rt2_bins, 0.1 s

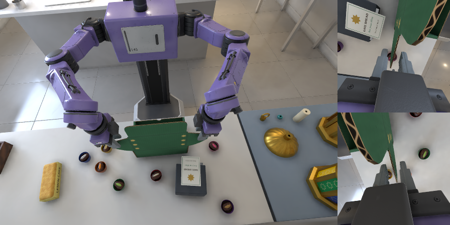R 634 -108 208, 0 14 -99, 100 2 0, 26. L 629 205 209, 0 -13 -99, -100 -2 0, 26. Base. Camera 885 91 777, -53 0 -85, 7 100 -4

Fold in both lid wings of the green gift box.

0 128 128 128 128 128 128 183 128 128 128 128 128 128 184 128 128 128
